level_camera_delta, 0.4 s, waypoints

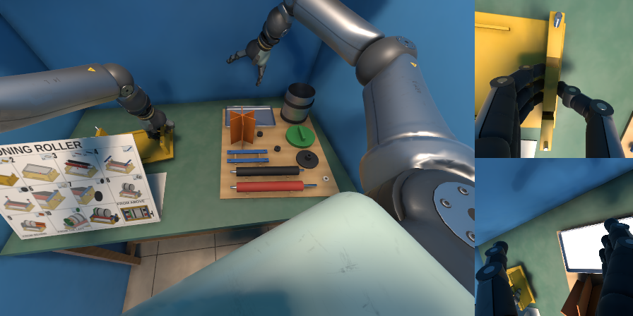R 36 374 731, -39 83 41, 87 47 -13, 126, tips 0 -75 145, 23 74 147, 0 74 147, -23 74 147. L -297 516 507, 1 94 34, 96 -10 25, 10, tips 0 9 141, 23 -18 148, 0 -18 149, -23 -19 149. Base. Head -27 54. Camera 1414, 0 81 59, 100 -1 0

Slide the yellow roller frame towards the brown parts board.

R503499499500500500500t500500500i500500500m500500500r500500500 L583485524502501498490t500471480i500527487m500528487r500528487 B500499499
